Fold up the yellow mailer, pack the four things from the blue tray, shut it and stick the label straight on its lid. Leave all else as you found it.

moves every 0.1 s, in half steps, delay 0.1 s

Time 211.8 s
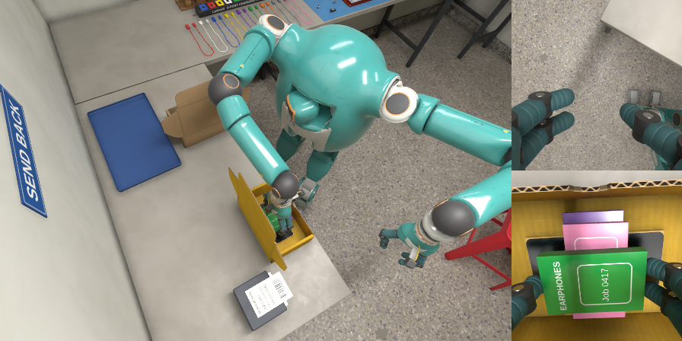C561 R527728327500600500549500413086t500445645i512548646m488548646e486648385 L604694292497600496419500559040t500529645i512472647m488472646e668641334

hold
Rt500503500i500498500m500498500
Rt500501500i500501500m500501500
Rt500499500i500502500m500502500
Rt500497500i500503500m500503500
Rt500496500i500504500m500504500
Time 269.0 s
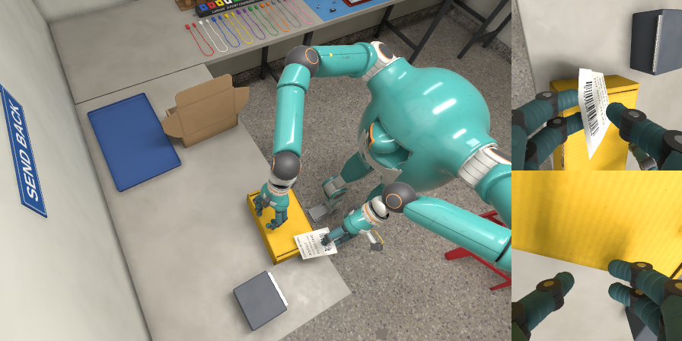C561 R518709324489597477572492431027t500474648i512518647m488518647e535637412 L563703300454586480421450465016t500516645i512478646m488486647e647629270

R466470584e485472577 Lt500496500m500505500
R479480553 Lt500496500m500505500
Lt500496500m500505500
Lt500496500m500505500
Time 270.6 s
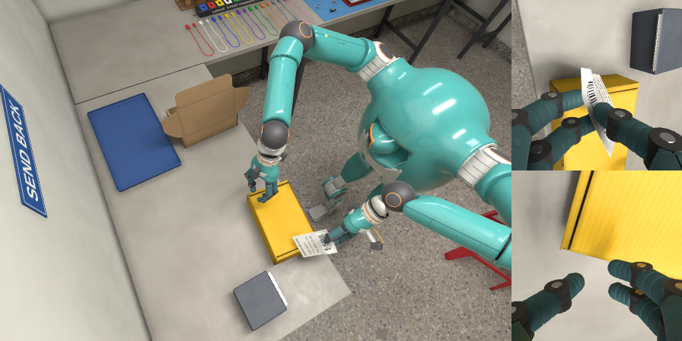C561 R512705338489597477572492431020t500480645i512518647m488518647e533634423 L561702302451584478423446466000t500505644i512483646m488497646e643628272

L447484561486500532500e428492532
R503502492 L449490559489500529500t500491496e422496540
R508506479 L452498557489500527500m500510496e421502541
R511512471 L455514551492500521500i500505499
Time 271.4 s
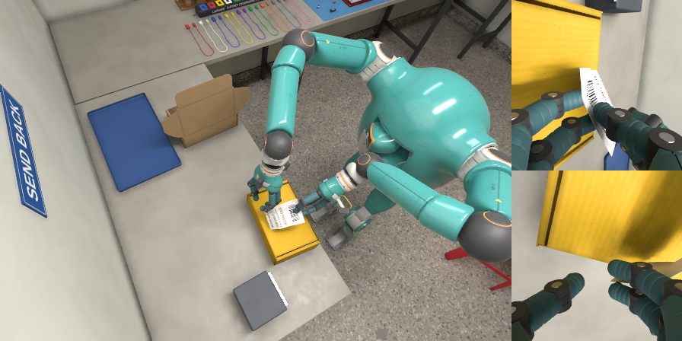C561 R515707330489597477572492431020t500480645i512518646m488518647e535636414 L540706324428562468444421474000t500505644i512483646m488497647e611634287

R511508468 L481542506e474526511
R509506475 L490530498i500504499
R505502487
Ri500501500 Li500506498m500510495
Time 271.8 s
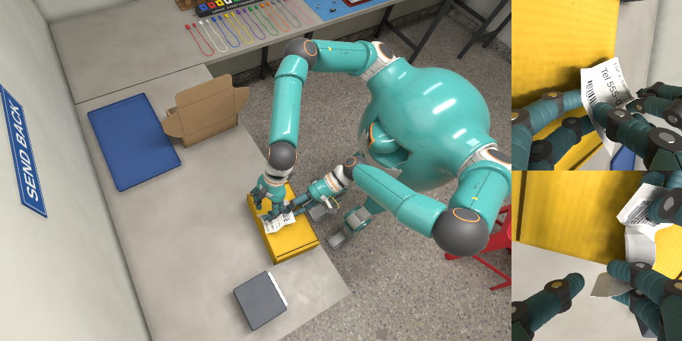C561 R517709324489597477572492431020t500480645i512517646m488518647e536638409 L537714325428562467444421474000t500505644i512483646m488497646e608638288

Ri500502501 Lt500490495i500507497m500511494
Lt500489495i500509497m500512494
Lt500488494m500513493
Ri500502501
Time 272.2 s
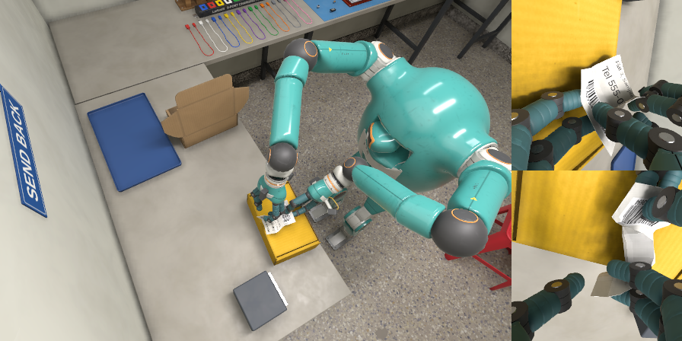C561 R517709324489597477572492431020t500480645i512517647m488518647e536638409 L537714325428562468444421474000t500504644i512483646m488497646e608638288

R500500497
Ri500503500
hold
hold
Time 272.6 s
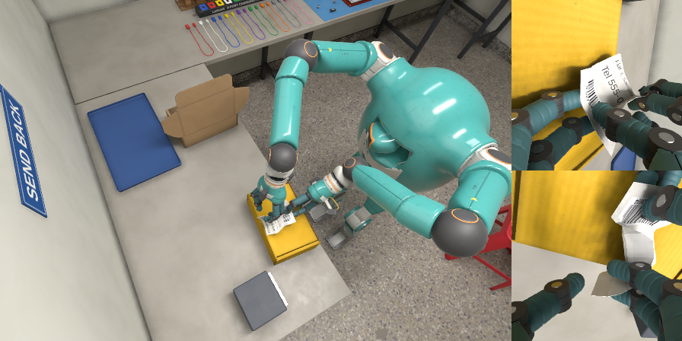C561 R517709324489597477572492431020t500480645i512517646m488518647e536638409 L537714325428562468444421474000t500504644i512483646m488497646e608638288

R516526485
R528550471i500503501
R525554477 L500502500
R512542489 Lt500490495i500511496
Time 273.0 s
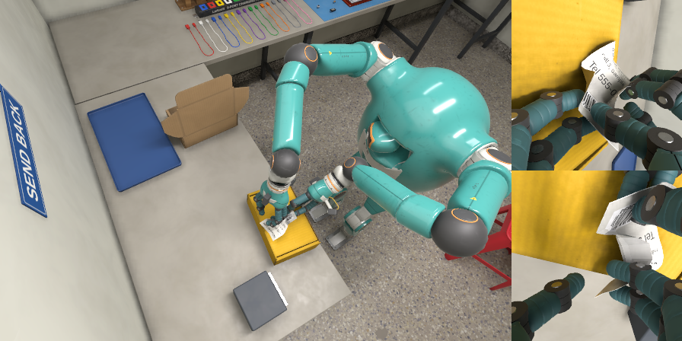C561 R520714320489597477572492431018t500480645i512513644m488519647e537641405 L537715326429562468443422474000t500503643i512482646m488497646e608638288

R504526499i500509503
R501512501
Ri500510504
Ri500511504
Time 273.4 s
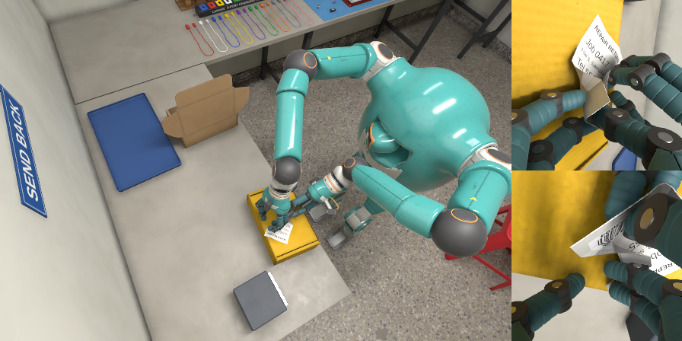C561 R521718320489597477572491431018t500481645i512514645m488518647e537643405 L537714326429562468443422474000t500503644i512483645m488498646e607638288

hold
R503512500i500511503
Ri500510503
R504514499t500499501i500510503 Li500508498m500513493
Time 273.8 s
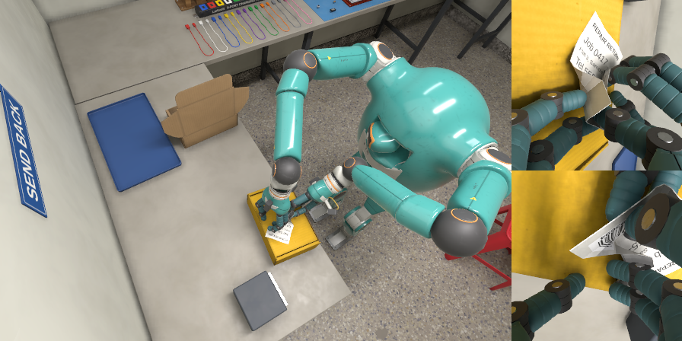C561 R521718320489597477572492431019t500481645i512517647m488518647e537643405 L537714326429562467443422474000t500503644i512483645m488498646e607638288

R504516499
hold
R503516500i500509502
Rt500499501
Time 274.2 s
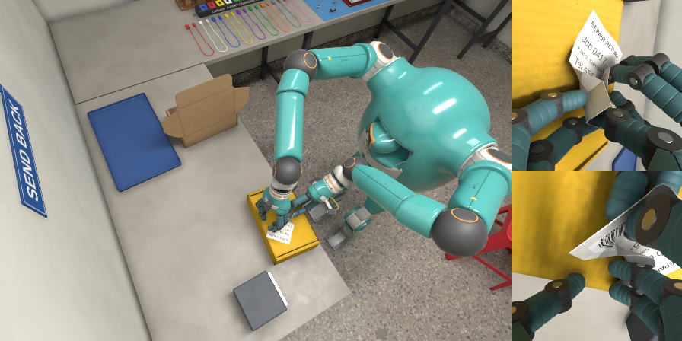C561 R521718320489597477572492431020t500481645i512518647m488518647e537643404 L537714326429562467443422474000t500503644i512484645m488498646e607638288

hold
hold
Ri500508501 Lt500495497i500504499m500507496
Ri500507501 Lt500501500i500501500m500499500
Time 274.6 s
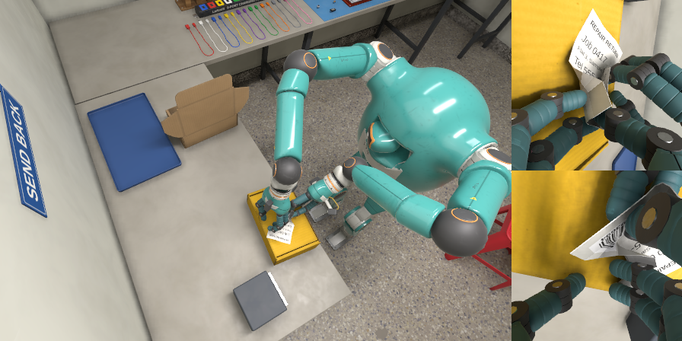C561 R521718320489597477572492431020t500481645i512519647m488518647e537643404 L537714326429562467443422474000t500503644i512483645m488498646e607638288

Rt500498502 Lt500501500i500498500m500498500
Ri500505501 Lt500502500i500497500m500497500
Ri500503501 Lt500503500i500496501m500497500
Ri500500501 Lt500512500i500491501m500488499
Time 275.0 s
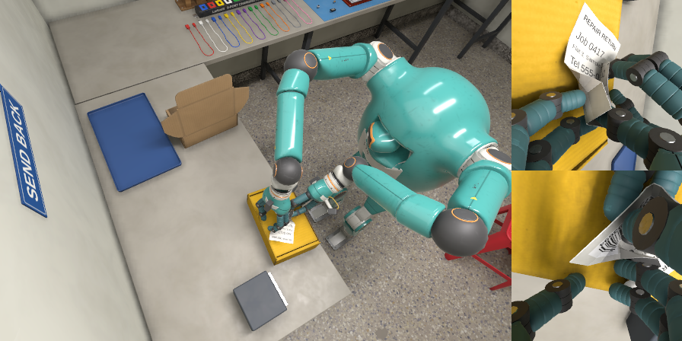C561 R521718320488597477572492431023t500481646i512525648m488518647e537643404 L537714326428562468444421475001t500506644i512482645m488495647e608638288

Ri500498500 Lt500516501i500485502m500483500
Ri500497499 Lt500513501i500484501m500486500
Ri500496499 Li500486501
Ri500495499 Li500490500m500498500
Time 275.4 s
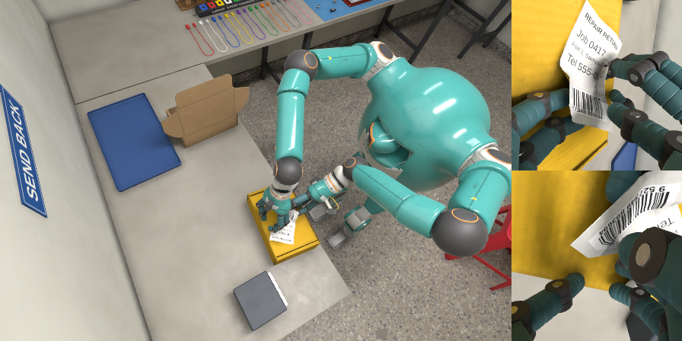C561 R521718320488597477572492431023t500481646i512523648m488518647e537642404 L537714326428562468444421475030t500521645i512467646m488480647e608638288

Rt500499500i500495499 L508500503
Ri500496499 L525498509i500496500
L538498511i500498500
L542494504502500496500i500499500
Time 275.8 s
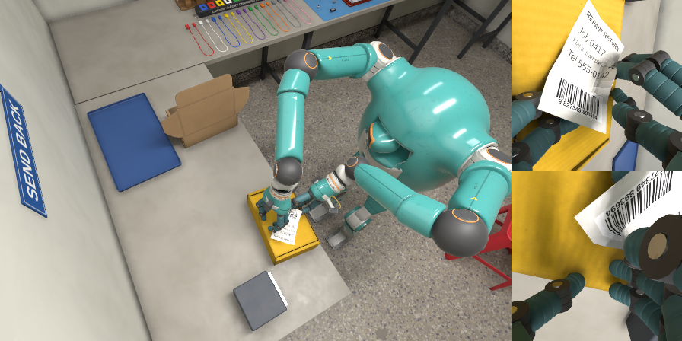C561 R521718320488597477572493431020t500481645i512518647m488518647e537643404 L541714327428562468444421475034t500522645i512463646m488479647e608638288

Rt500498501 L545488477505500487500i500499500e540472476
L544476442508500479500i500501500e578460451
Re499506499 L546470418511500473500i500502500e609458438
L547466412512500472500i500503500e619466443
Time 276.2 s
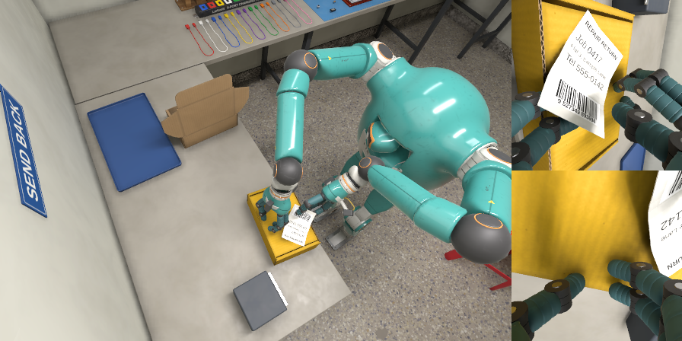C561 R521718320488597477572493431020t500481645i512518647m488518647e537642404 L551710320435570470436429471034t500522645i512463646m488479647e624631279

R501518501 L551470414512500469500i500504500e616476454
Rt500499502 L548466414512500469500e610484465
L535474435511500476500i500503500e577496477
L517490468i500503500e534500490
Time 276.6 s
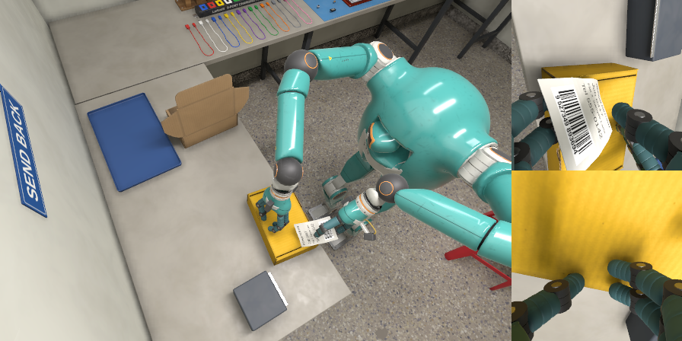C561 R521718320488597477572493431020t500481645i512518647m488518647e537642404 L562703302452585478423447465032t500522645i512466646m488479647e646628271

hold
hold
Rt500499501
hold
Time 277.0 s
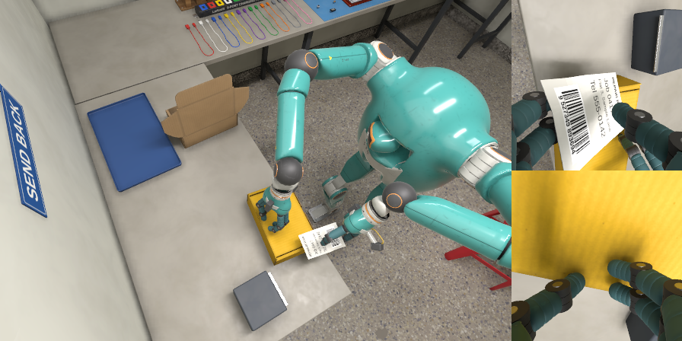C561 R521718320488597477572493431020t500481646i512518647m488518647e537642404 L563703300454587480421450465031t500522645i512468647m488479647e647627271

L499500499i500500501
R501518501 L497500497
hold
hold
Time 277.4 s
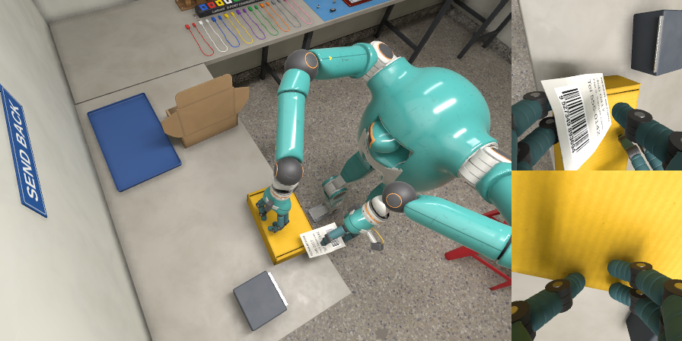C561 R521718320488597477572493431020t500481646i512518647m488518647e537642404 L563703300454587479421450465031t500522645i512468647m488479647e647627271

hold
Li500499499
Rt500498500
R501514501 Lt500495500i500502499m500505500
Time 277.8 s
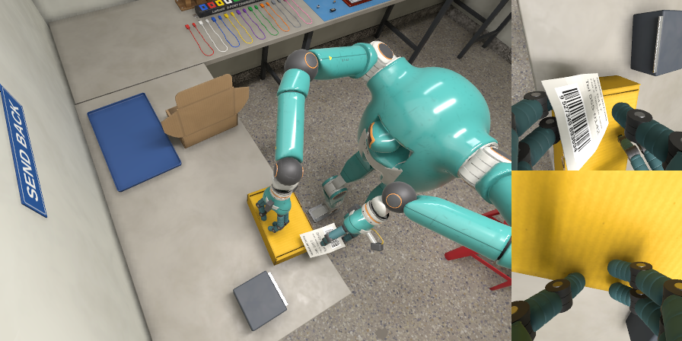C561 R521718320488597477572493431020t500481646i512518647m488518647e537642404 L563703300454586479421450465031t500522645i512468647m488479647e647627271

R500506500501500499500 Li500501500
R499492501 Li500501500m500505500
R499472501500500500500 Lt500495500i500499500m500505500
R494454508t500501500 Lm500505500
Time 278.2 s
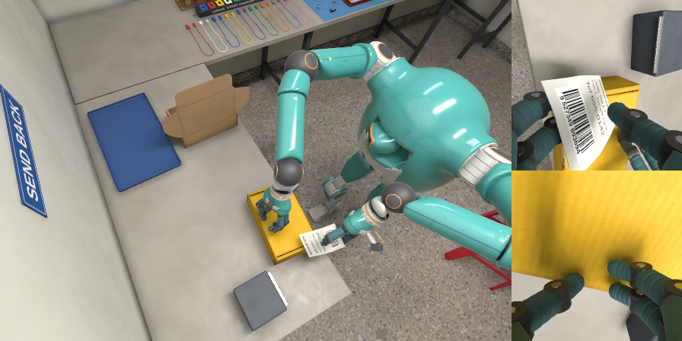C561 R521717319488597478572493431021t500480646i512518647m488518647e537641404 L563703300454587479421450465024t500517645i512469647m488484647e647628271

R482456539 Lt500495500m500505500
R465464568499500499500e481470567 Lt500495500m500505500
R458468584 Lt500495500m500505500
R462472577500500497500 Lt500495500m500505500
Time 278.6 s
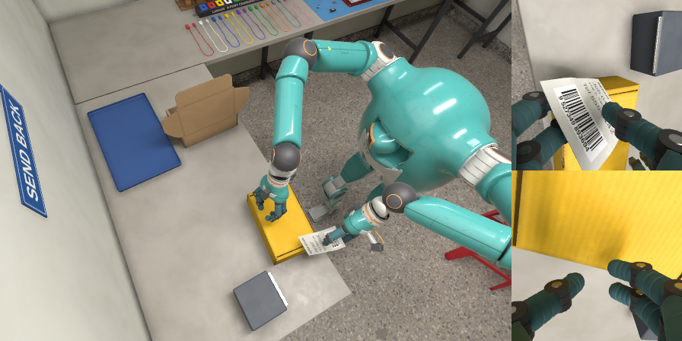C561 R516708329488597477572492431020t500480646i512518647m488518647e534635417 L563703300454587479421450465016t500512645i512468647m488489647e647628271

R479482545 Lt500495500m500505500
Lt500499500i500501500m500501500
Lt500497498i500504499m500503498
Lt500493496i500508499m500506497
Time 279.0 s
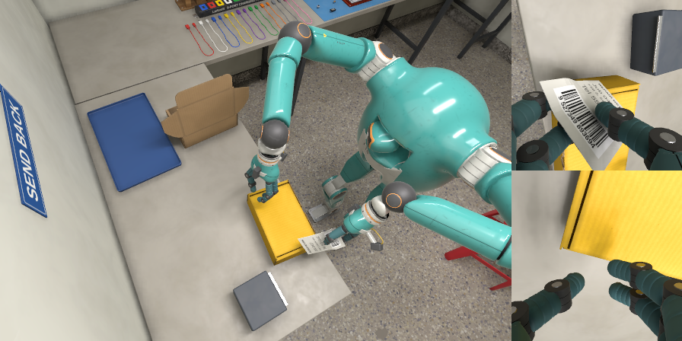C561 R512704337489597477572492431020t500481646i512518647m488518647e533635423 L563703300454586479421450465009t500507645i512468647m488494647e647628271

Lt500494497m500505498
Li500504500
R499502501 Lt500498500
L501502501t500497500i500502500m500505499
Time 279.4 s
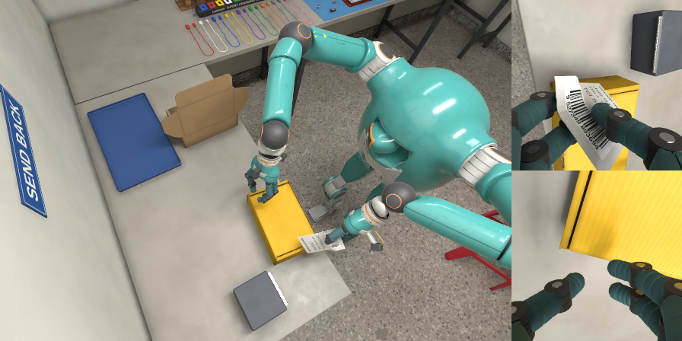C561 R512704337489597477572492431020t500481646i512518647m488518647e533635423 L563703300454587479421450465001t500504643i512475646m488495646e647628271

Lt500497499m500505498
Lt500496499m500506498
Li500502499
Lm500506498
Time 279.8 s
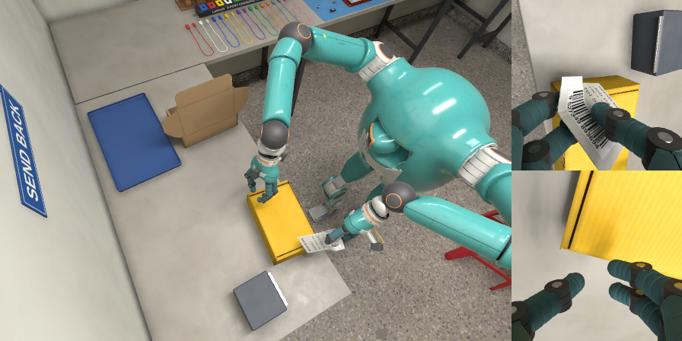C561 R512704338489597477572492431020t500481646i512518647m488518647e533635423 L563703300454587479421450465000t500503644i512476646m488496646e647628271

L485496517497500508500t500496498m500507497
L465488541491500522500i500501500
L452484557486500529500e435486531
L447484561488500531500
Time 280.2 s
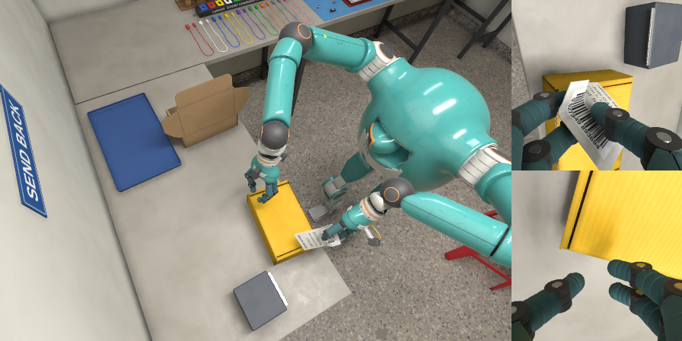C561 R512704337489597477572492431020t500481646i512518647m488518647e533635423 L558701306446580475427440467000t500503644i512477645m488496646e639626274

R503504492 L449490559489500529500
R508508479 L452502557489500527500
R511510471 L456518552492500521500e418516544
R512510466 L457534548495500513500e422524543
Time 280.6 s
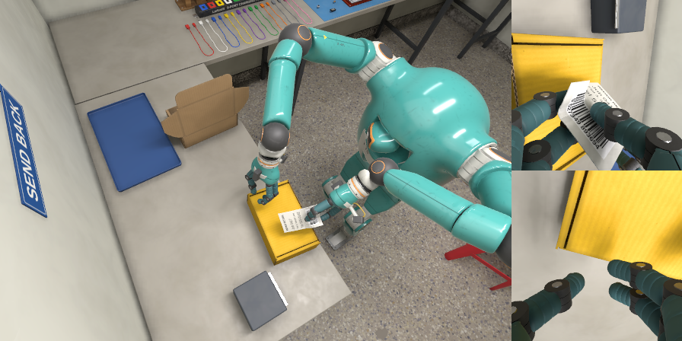C561 R513706335489597477572492431020t500481646i512518647m488518647e533636419 L546700318431565469441424473000t500503644i512477645m488496646e621628282

R511508468 L463546540497500506500e432530536
R512510469 L468552530500500503500e442536529
R512508469 L475546518
R514512468i500501500 L481542504t500495498i500502499m500509496
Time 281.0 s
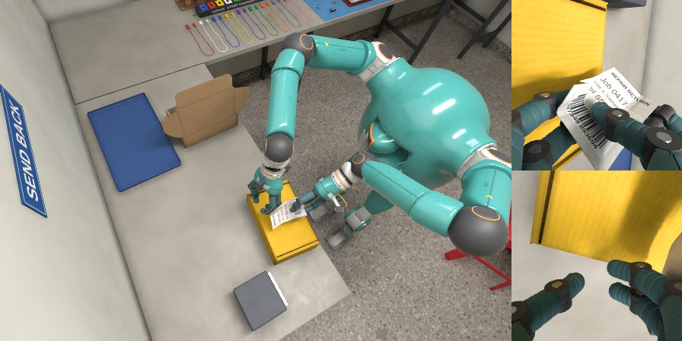C561 R516707328489597477572492431020t500481646i512517646m488518647e535638412 L539709326428562468444421475000t500503644i512477646m488496646e609635289

R509504475e511500476 L489526497t500494498i500504500m500510496
R505502487i500503501 Lt500493497i500505499m500511495
Ri500504501 Lt500491495i500507498m500512494
Ri500505501 L501508504t500489494m500513493
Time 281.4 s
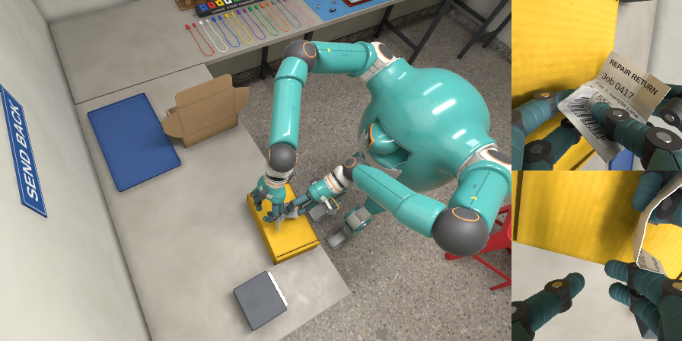C561 R517709324489597477572492431019t500481646i512515646m488518647e536638409 L537713325428561467445421474000t500503644i512478646m488496647e608637289

Ri500505501 Lt500487493i500507497m500513493
R509516492i500503500 Lt500489494i500504499m500510495
R525544477i500499500 L501500499t500492496i500501500m500509496
R526554475i500499500
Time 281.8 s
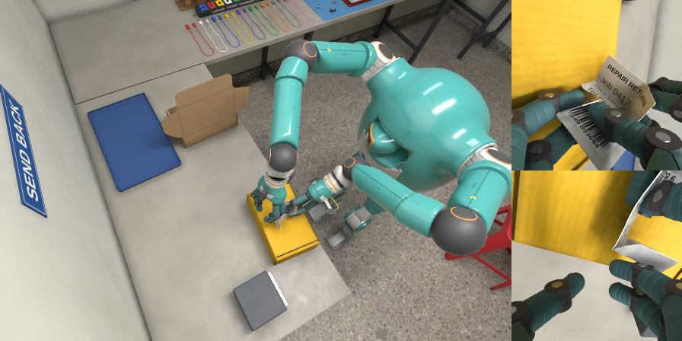C561 R519711322489597477572492431021t500481646i512520647m488518647e536640407 L537714326428561468444421475000t500501643i512482644m488497646e607638289

R515544486
R503526497
R501512501
hold
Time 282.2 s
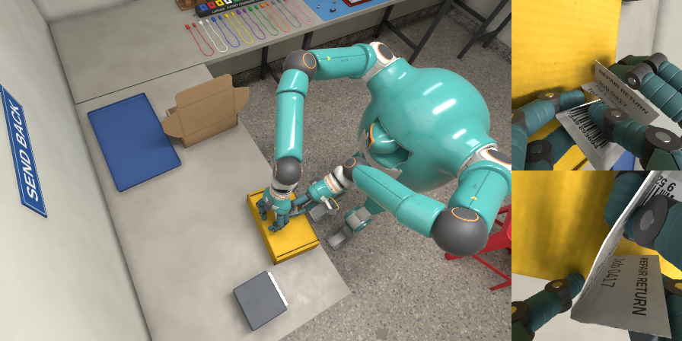C561 R521718320489597477572492431020t500481645i512519647m488518647e537643405 L537714326428561468444421475000t500501643i512482644m488497646e607638289

hold
hold
R501512501
Rt500499501
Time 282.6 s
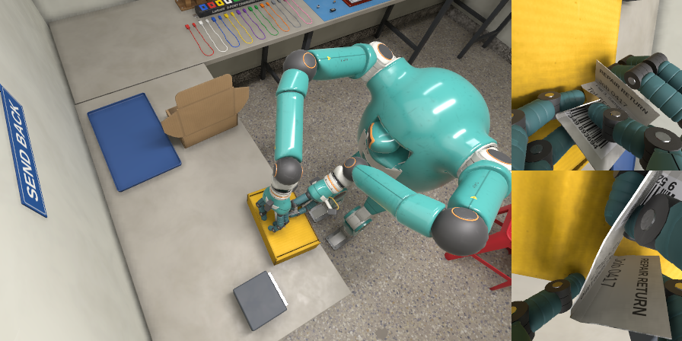C561 R521718320489597477572492431020t500481645i512519647m488518647e537643405 L537714326428561468444421475000t500501643i512482644m488497646e607638289

R503514500
Ri500499500
R503516500
Rt500498501
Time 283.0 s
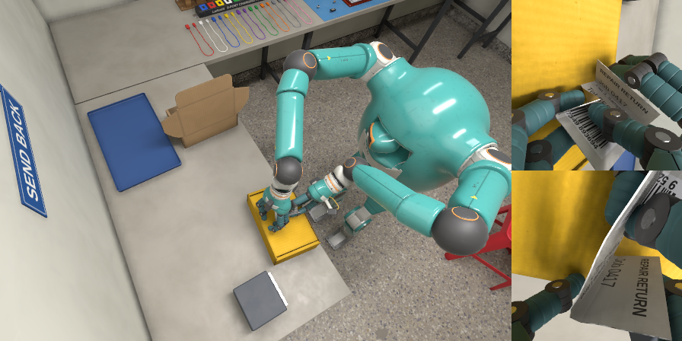C561 R521718320488597477572492431020t500481645i512518647m488518647e537643405 L537714326428561468444421475000t500501643i512482644m488497646e607638289

hold
hold
Rt500498502 Lt500493497m500508497
Lt500500499i500500501m500501498
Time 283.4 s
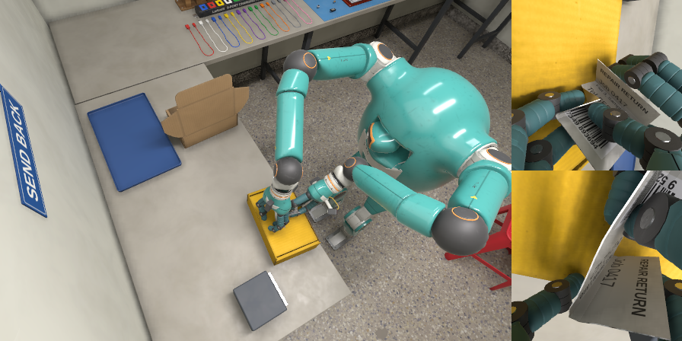C561 R521718320488597477572492431020t500481645i512518647m488518647e537643405 L537714326428561468444421475000t500501643i512482644m488497646e607638289

Lt500513501i500498501m500490500
Lt500520502i500498502m500483501
Lt500520502m500483501
Lt500512501m500483501
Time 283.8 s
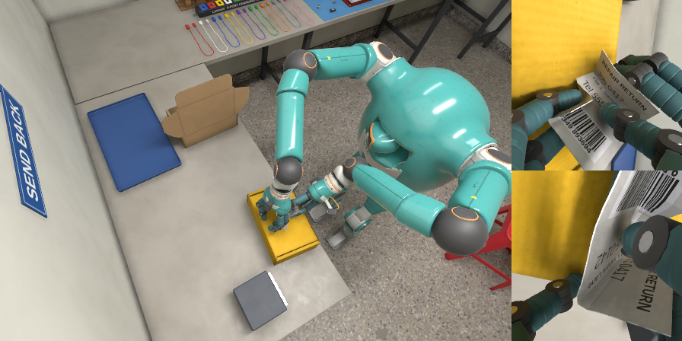C561 R521718320488597477572493431019t500482645i512518647m488518647e537643405 L537714326428562468444421475019t500518645i512479647m488485646e607638289

Lt500504500m500488500
Lm500491500
Rt500497502 L503500500m500495500
L518500508t500498500i500503500m500502500
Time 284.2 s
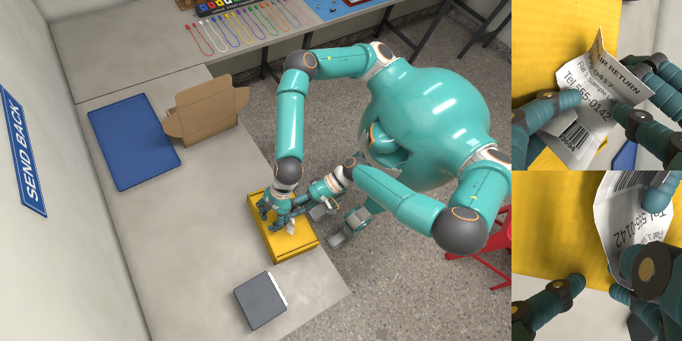C561 R521718320488597477572493431019t500482645i512518647m488518647e537643405 L537714326428562468444421475029t500522645i512479647m488473646e607638289

L534498512t500493498i500506498m500508499
L541494506500500497500t500488496i500510497m500513498
Rt500496501 L543490490503500492500e527478485
L542482457508500482500t500496499i500502499m500506499e562466461
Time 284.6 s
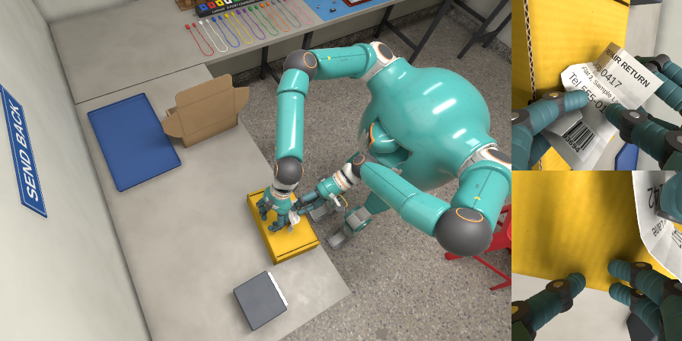C561 R521718320488597477572493431019t500481646i512518647m488518647e537643405 L546713327430564468442423474010t500512642i512487644m488483645e610635287

Re497508500 L546472426509500475500t500503501i500497501m500501500e599458442
L548470414511500471500t500511504i500491503m500493503e615462441
L548468414512500469500i500492502m500492502e619470449
L547466412514500471500m500492502e614484458
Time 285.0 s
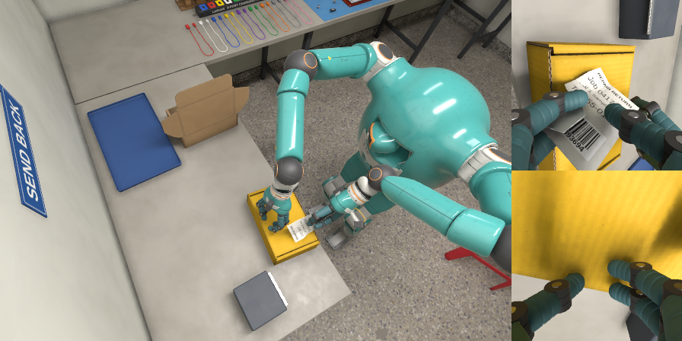C561 R522718320488597477572493431020t500481645i512518647m488518647e537643404 L557707310444579474428439468021t500520645i512481646m488480647e634628275

L542470422511500473500m500494501e596490470
L525482454506500483500
Lm500498500
Lm500500501
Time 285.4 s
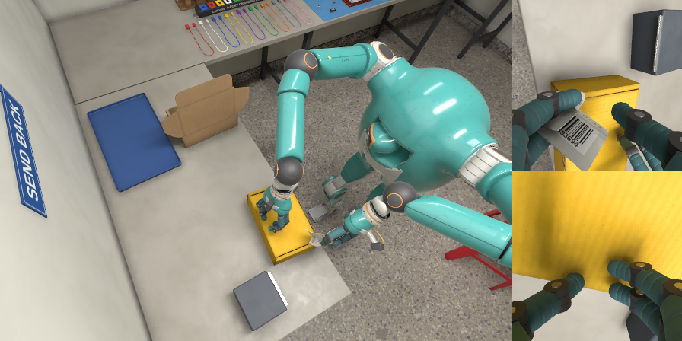C561 R522718320488597477572493431020t500480645i512518647m488518647e537643404 L564703300454587480421450465028t500522646i512479646m488475647e647627271

Lm500501500
Rt500497502 Lm500502500
Lm500503499
L497502497
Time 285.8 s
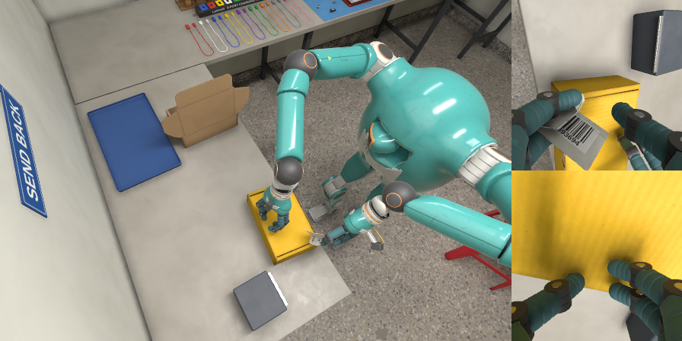C561 R521718320488597477572493431020t500481645i512518647m488518647e537643404 L563703300454586479421450465027t500522646i512479646m488477647e647626272

Lm500502499
Lm500502499
hold
L499500499
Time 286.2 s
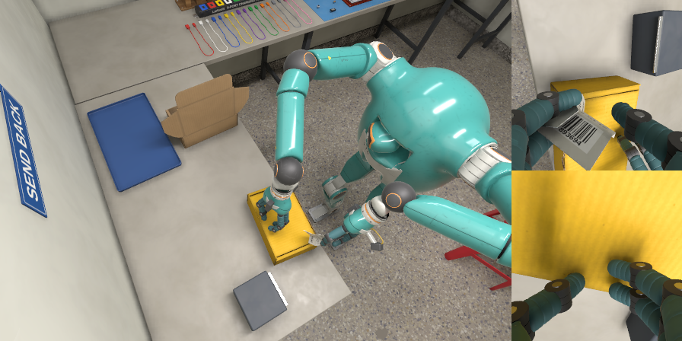C561 R521718320488597477572493431020t500481645i512518647m488518647e537643404 L563703300454586479421450465026t500522646i512479646m488479646e647627272

hold
hold
hold
R500506500
